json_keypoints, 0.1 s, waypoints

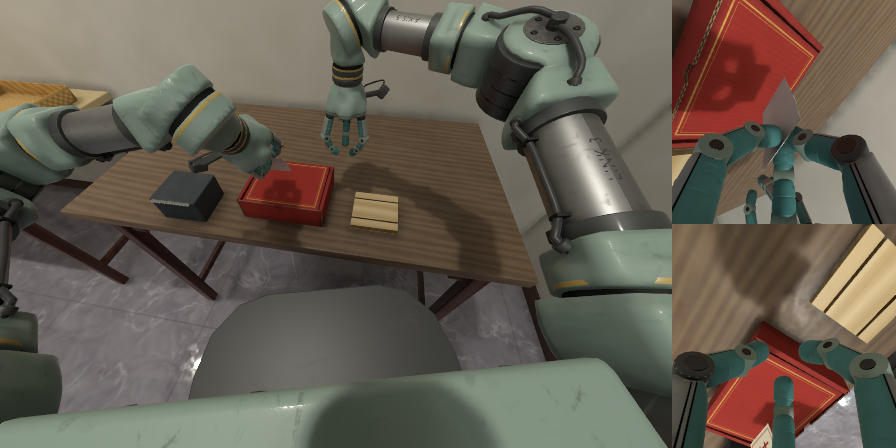R 597 -71 150, 0 0 -100, -98 18 0, 30, tips 0 -23 147, 20 12 147, -20 11 147. L 531 106 182, 66 -12 -74, 53 78 34, 0, tips 0 7 145, 8 -5 145, -6 -4 146. Base. Camera 101 -6 491, 60 -5 -80, -9 -100 0
{"right": {"points": [597.1, -71.5, 269.8, 621.8, -75.7, 149.9, 573.0, -66.7, 149.8], "thumb": [0.0, -22.8, 146.6], "index": [19.8, 11.6, 146.8], "middle": [-19.9, 11.0, 146.9]}, "left": {"points": [451.9, 120.6, 270.9, 536.0, 113.4, 185.0, 525.4, 97.8, 178.3], "thumb": [0.0, 6.8, 145.5], "index": [8.5, -5.1, 144.6], "middle": [-5.9, -3.7, 145.6]}, "base": [0.0, 0.0, 0.000]}

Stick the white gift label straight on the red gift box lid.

{"right": {"points": [596.8, -73.7, 269.9, 621.1, -78.4, 149.9, 573.0, -69.8, 149.9], "thumb": [0.0, -22.6, 146.6], "index": [19.6, 11.0, 147.0], "middle": [-20.2, 11.1, 147.0]}, "left": {"points": [451.4, 118.0, 271.3, 535.6, 110.4, 185.5, 525.0, 94.8, 178.8], "thumb": [0.0, 2.3, 143.0], "index": [4.8, -3.4, 142.7], "middle": [0.2, 0.0, 141.8]}, "base": [1.7, 7.4, -0.003]}
